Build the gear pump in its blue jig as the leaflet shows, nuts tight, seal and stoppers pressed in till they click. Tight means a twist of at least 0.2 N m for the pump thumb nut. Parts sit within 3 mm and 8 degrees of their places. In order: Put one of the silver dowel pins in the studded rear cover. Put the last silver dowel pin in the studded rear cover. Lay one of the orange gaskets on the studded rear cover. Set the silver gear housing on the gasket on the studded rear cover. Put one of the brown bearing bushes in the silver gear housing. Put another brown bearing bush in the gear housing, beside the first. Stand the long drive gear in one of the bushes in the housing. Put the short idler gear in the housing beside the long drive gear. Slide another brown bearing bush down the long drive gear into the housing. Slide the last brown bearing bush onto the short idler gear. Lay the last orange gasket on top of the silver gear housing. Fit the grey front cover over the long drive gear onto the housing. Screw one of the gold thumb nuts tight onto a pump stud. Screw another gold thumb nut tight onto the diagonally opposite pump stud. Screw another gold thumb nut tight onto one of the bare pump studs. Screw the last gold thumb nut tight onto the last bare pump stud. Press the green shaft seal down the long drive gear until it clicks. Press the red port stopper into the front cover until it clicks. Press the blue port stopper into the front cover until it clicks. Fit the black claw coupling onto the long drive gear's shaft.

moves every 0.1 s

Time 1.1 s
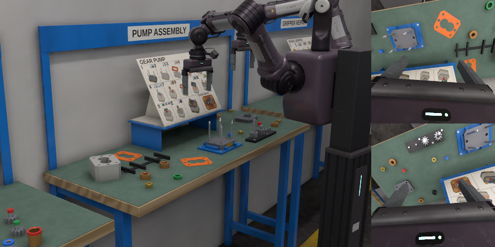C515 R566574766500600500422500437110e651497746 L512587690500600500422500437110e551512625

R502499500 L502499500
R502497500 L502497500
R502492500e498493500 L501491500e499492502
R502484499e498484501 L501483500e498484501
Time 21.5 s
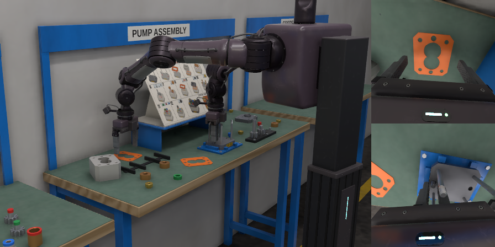C515 R532641705500600500539500592017e590537736 L441644684499600500550501587110e483540630

hold
R502487502500501500500
R504473504500502500500
R508463510500504500500
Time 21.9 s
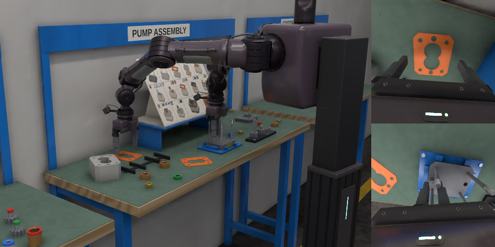C515 R532633706500600500541500591017e592534737 L441644684499600500550501587110e483540630

R512458516500505500503
R515457521500506500500e521471512
R517460524500507500504e522467509
R521471530500506500500e526474511
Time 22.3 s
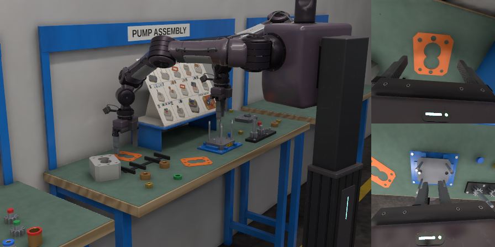C515 R539616716499600500550500587021e601521743 L442644684499600500550501587110e483540630

R525484537500506499500e530487515
R527496541500507499500e530497516
R528503542500507500500e530501515
R529506542500506500500
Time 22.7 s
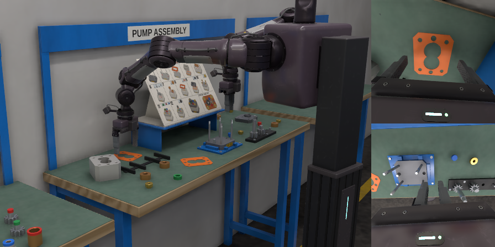C515 R550615734500600500558500581021e616518749 L442644684499600500550501587110e483540630

R530507541500506500503
R532510537500506500500
R536514533500507500500
R539516528500507500500
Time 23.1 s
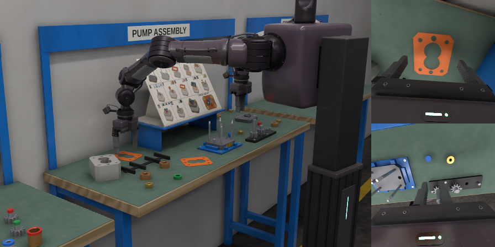C515 R565620749500600500566501575024e632521755 L441644684499600500550501587110e483540630

R541518524501506500500
R542519522501506500500e532508504
R542519521500507500500e532508502
R542518521500507500500e534512501
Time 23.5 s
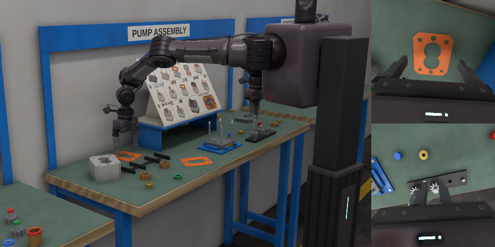C515 R583628759500600500573500568024e648525756 L442644684499600500550501587110e483540630

R541519521500506500500e535520500
R538517520500506500500
R534515518500505500500
R526512514500504500500
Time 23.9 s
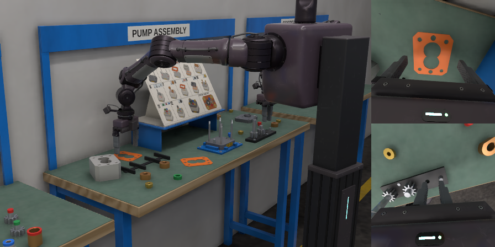C515 R599636767499600500578501562024e663531755 L442644684499600500550501587110e483540630

R519509509500503500500e514512497
R511504504e506509499
R504500501e501504500
hold
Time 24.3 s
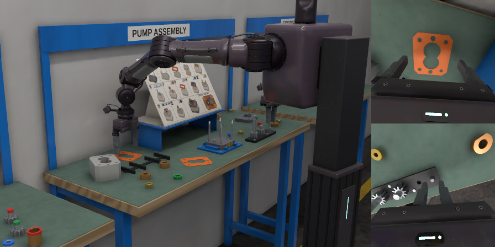C515 R603638769499600500579501561024e667534754 L442644684499600500550501587110e483540630

hold
hold
hold
R500500499
hold
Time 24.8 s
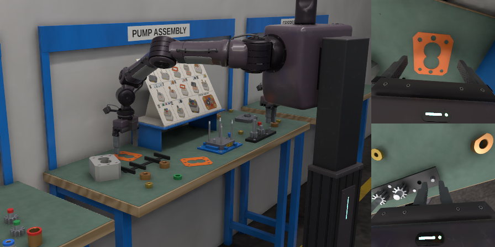C515 R602638769499600500579501561024e667535754 L442644684499600500550501587110e483541630

hold
hold
R501509498501501500500
R501518498
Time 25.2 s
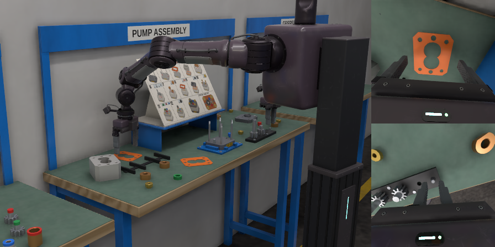C515 R602641769500600500580500560024e667535754 L442644684499600500550501587110e483541630

R501518499e491511503
R500513499e494512502
R500507499500500500500e497508502
R501502499
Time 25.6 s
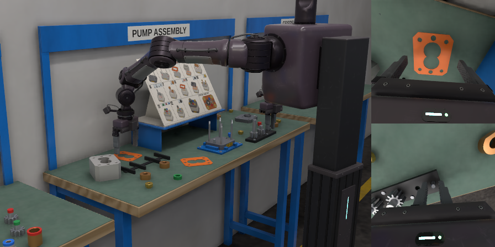C515 R602645769500600500580500560024e665539755 L442644684499600500550501587110e483541630

hold
R501500499500500500476
hold
hold
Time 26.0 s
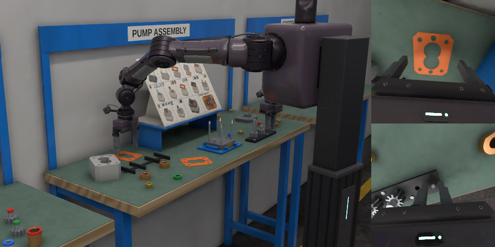C515 R602646769500600500580500560017e665539755 L442644684499600500550501587110e483540630

hold
hold
hold
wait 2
R500487499
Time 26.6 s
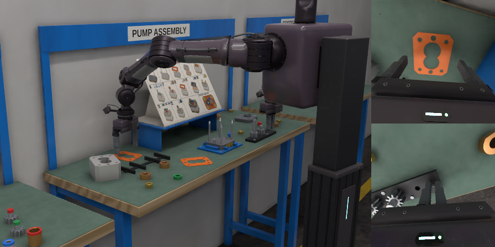C515 R602645769500600500580500560009e665539755 L442644684499600500550501587110e483540630

R498475497
R490468490
R481466481
R472467475
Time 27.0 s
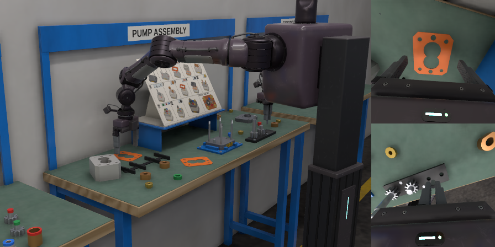C515 R596631763500600500580500560009e665535755 L442644684499600500550501587110e483540630

R468471472e469485505
R465479469e464484505
R464486468e457484503
R462496467e454490502
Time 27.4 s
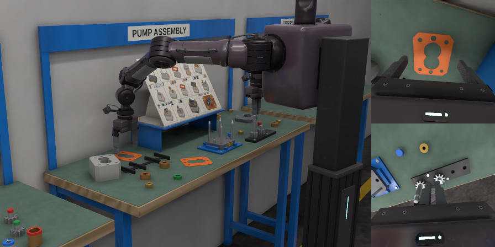C515 R580623751500600501580499560009e651529757 L441644684499600500550501587110e483541630

R463504466e453499500
R462510466
R463513467
R464515468
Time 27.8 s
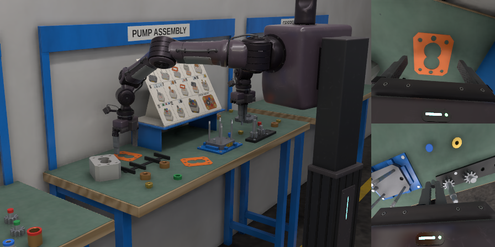C515 R562628736501600500580499560009e630530756 L441644684499600500550501587110e483541629

R465516469
R468514472
R473512476
R480509481
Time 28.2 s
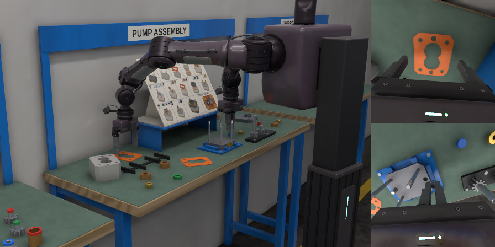C515 R548635725501600500580499560009e612536751 L441644683499600500550501587110e483541629

R486506487
R494503493e489499494
Re495497497
hold
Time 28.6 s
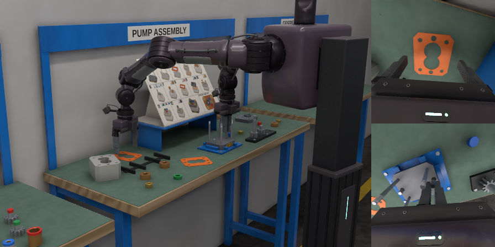C515 R545636722500600500580500560009e607536749 L441644684499600500550501587110e483541629

hold
R501499500
R501499500
hold
hold
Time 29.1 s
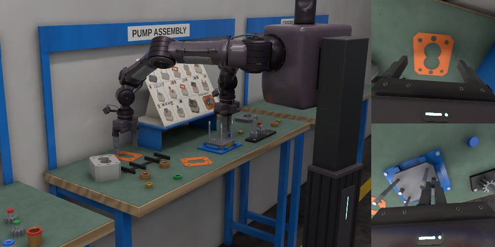C515 R545636722500600500580500560009e607536749 L441644684499600500550501587110e483541629

hold
hold
R502499501
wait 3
R502501500
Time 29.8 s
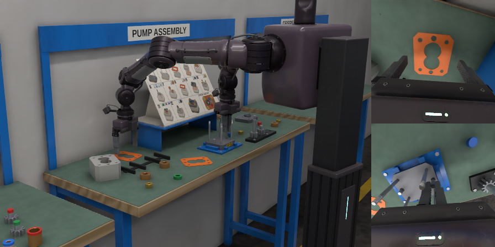C515 R545636723500600500580500560009e608536749 L441644684499600500550501587110e483541629

R502503500
R502505500
R502505500
R502505500
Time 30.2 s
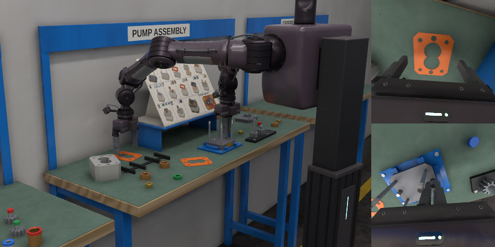C515 R546638723500600500580500560009e607537749 L441644684499600500550501587110e483541629

R501504499
R501504499
R502506500
R502505500
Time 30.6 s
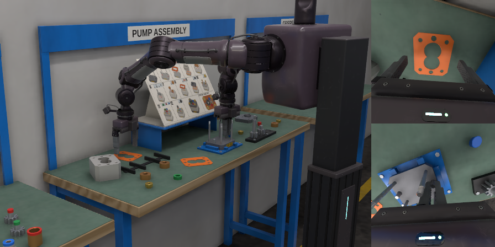C515 R546640723500600500580500560009e607539749 L441644684499600500550501587110e483541629

R502502500
hold
hold
R502500500500499500510 L501507498
R502500500500499500508 L501515497
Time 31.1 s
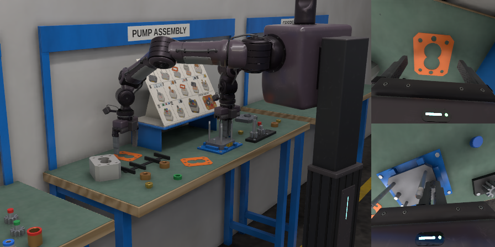C515 R546641723500600500580500560009e607539749 L441646683499600500550501587110e483541630

L501515498
L501510500501500500500
L502505500
L502501499500500500500
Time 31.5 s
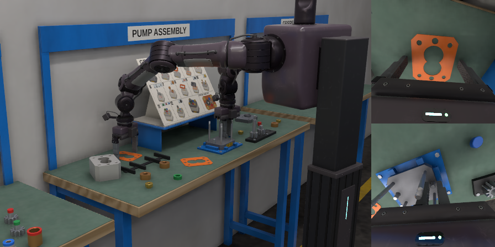C515 R546641723500600500580500561017e607539749 L441651683500600500550500587110e483545631

hold
L502500499500500500469
hold
hold
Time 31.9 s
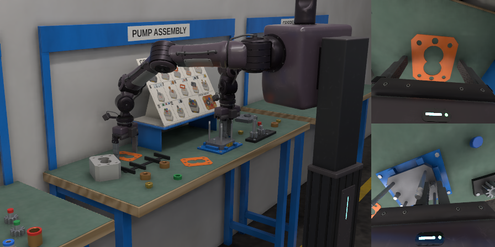C515 R546641723500600500580500561017e607539749 L441651683500600500550500587108e483545631

hold
hold
hold
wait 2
R504490503 L504489499500498500500
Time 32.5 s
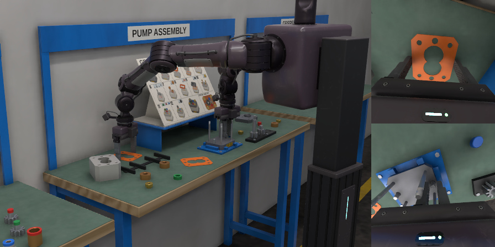C515 R546641723500600500580500561017e607539749 L441651683500600500550500587091e483545631

R509481509500498500508 L507478497500496500500
R520485520500495500500 L517469493500491500500
R530494531500493500514 L530467487500486500500
R534499537500493500500 L537467485500484500500
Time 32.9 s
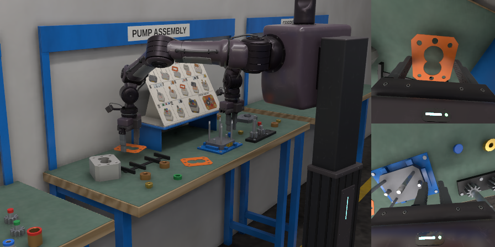C515 R553636731500600500576500566029e617535753 L448640680500600500538500593091e481538620

R534501538500492500507 L538468485500484500500
R533502538500492500500 L538469484500484500500
R533503538500492500506 L538470484499483499500
R533502538500492500500e532494504 L539471486499483499500e503488481
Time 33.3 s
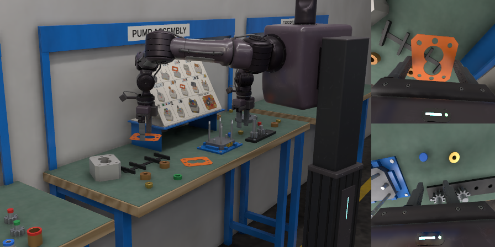C515 R568637748500600500567500574042e633533757 L464626673499600501514500599091e481534604

R534502538500493500506e529494502 L541473491500484499500e504484487
R534502538500493500500 L544479503500484499500e502485501
R534502537500492500504 L546487514499483499500e499487517
R533502538501492500500e527505500 L544494524499483499500e498489530
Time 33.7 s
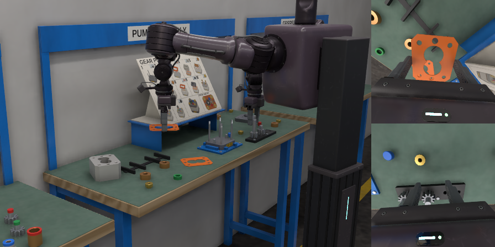C515 R583637764500600500558500582052e647531757 L482617673499600500488500599091e482528602

R533503539500492500500e527510499 L542498530500484500500e499488537
R534503538500492500500 L541499530500484500500e502486542
R533501537500492500500e519505498 L541499529500483499500e503491542
R533500536500493500500e516508498 L541499529501483499500e505496542
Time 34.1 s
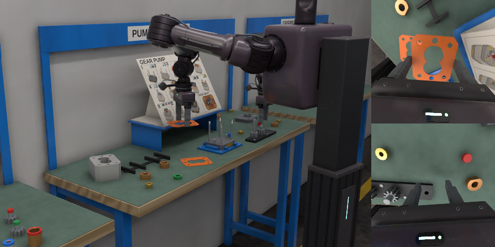C515 R597639781500600500547500588052e658534756 L500617686500600500464500593091e483523619

R532501535501493500500 L541500529501483500500e507498543
R530502533501493500500 L540499530500483500500e512493546
R526501530500493500500 L540499530500484499500e515493545
R520500524500495500500e501508500 L540499529501484500500e516498542
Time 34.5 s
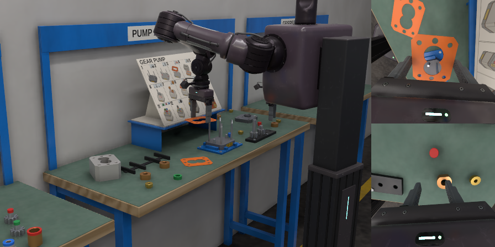C515 R611640796500600500538500593052e663535755 L519617700500600500442500581091e488520638

R514500516501497500500 L539500528501484500500
R509500507501498499500 L535501525500485499500
L529503520500488499500e518501531
L522503515501491500500e518494524
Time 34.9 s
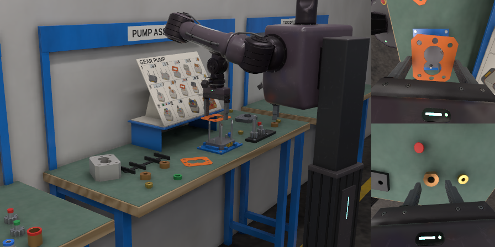C515 R615640801500600500535500594052e664537755 L534618711500600499426501567091e496522653

L515502510501493500500e514496517
L508501505e507500509
Le502502504
hold
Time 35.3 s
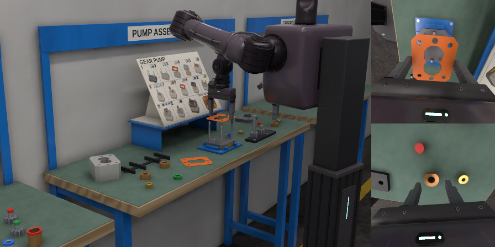C515 R615640801500600500535500594052e664537755 L539619714500600500421500562091e499520658

hold
hold
hold
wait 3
R498498497 L499500498
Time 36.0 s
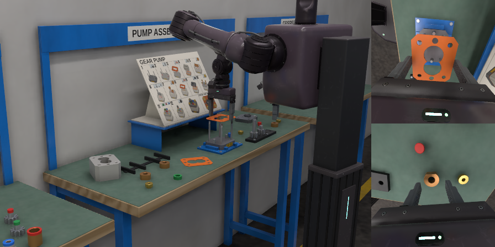C515 R615640801500600500535500594052e664537755 L538619714500600500422500562091e499521658

hold
hold
hold
L500503497
L500506497
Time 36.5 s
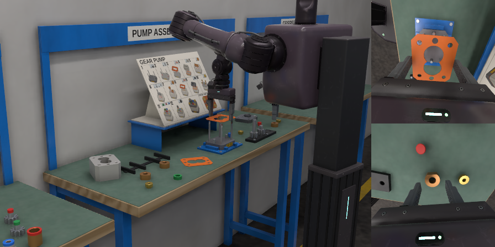C515 R614640800500600500535500594052e664537755 L538619714500600500422500562091e499521657

L500507497
L500507498
L500508498
L500509498
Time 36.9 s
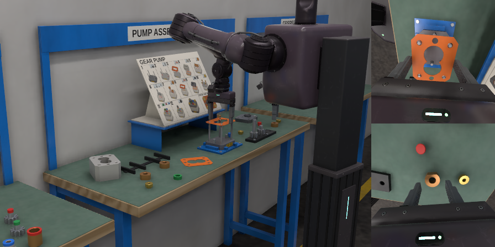C515 R614640800500600500535500594052e664537755 L538623714500600500422500562091e499523658

L500513499500499501500
L500517499
L500520499
L500521498
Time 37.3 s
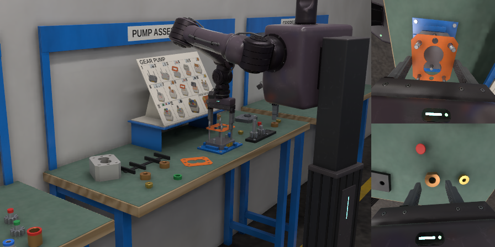C515 R614640800500600500535500594052e664537755 L538630714499600500421500561091e500527660

L500519498
L500515499
L500511498
L500508498
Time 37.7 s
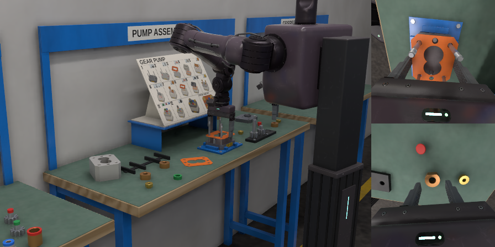C515 R614640800500600500535500594052e664537755 L538638714499600500421500561091e500532662

L500507499e503502504
L500507499
L500508499
L500509498
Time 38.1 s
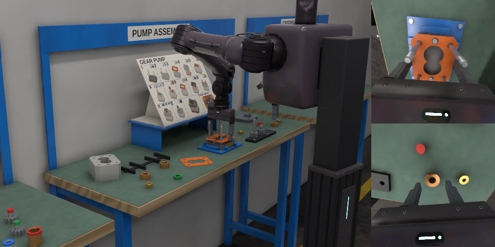C515 R614640800500600500535500594052e664537755 L538641714499600500421500561091e501533663

L500505498
L500501499500500500500
hold
hold
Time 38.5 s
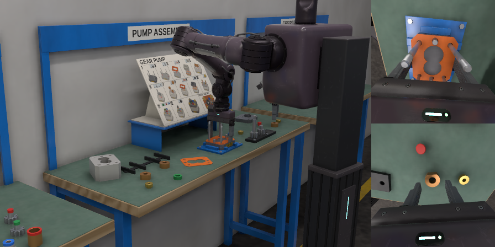C515 R614640800500600500535500594052e664537755 L538643714499600499421500561091e501534663

L500499498500500500510
L500499498500500500507
hold
hold
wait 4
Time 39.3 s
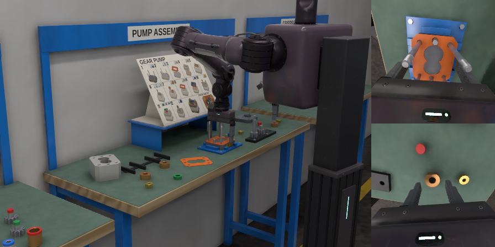C515 R614640800500600500535500594052e664537755 L538643714499600499421500561098e501534663

L495490493500498500500
L490481485500495500503
L481482472500492500500
L474488462500490500500e477490464
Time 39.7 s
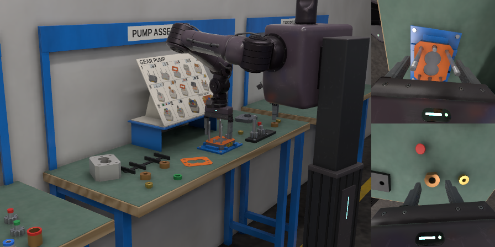C515 R614640801500600500535500594052e664537755 L534637708499600499417500556098e495531656

L470491457500489500500e477491458
L469491456500489500500e479493454
L470491457500489500500e482495452
L470491457500489500503e485496448
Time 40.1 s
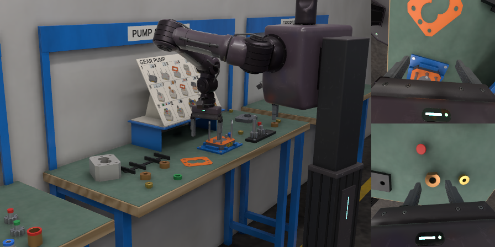C515 R614640800500600500535500594052e664537755 L520633689499600500409499541101e486527635

L470491457500489500500e489498446
L470492457500489500500e494500447
L469492456499489500500
L469491456499489500500
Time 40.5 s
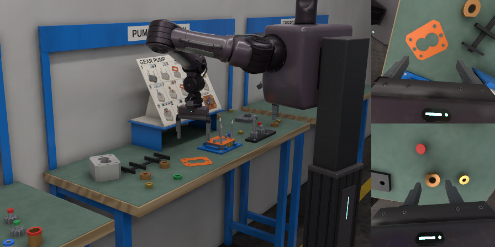C515 R614640800500600500535500594052e664537755 L506629671500600500403500525104e482527610

L469491457500489500500
L470492457500489500503
L468493458500489500500
L466494461499489501504
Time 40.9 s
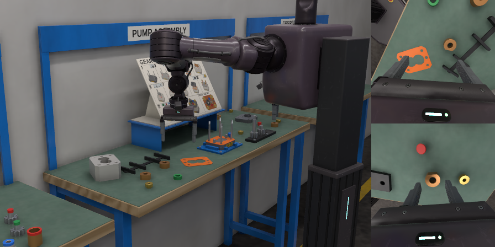C515 R614640800500600500535500594052e664537755 L492626653500600500400500509104e487534583

R500499499 L460497468499488501500
L455500476500488500500
L451503482500489500500
L450504485499489501500
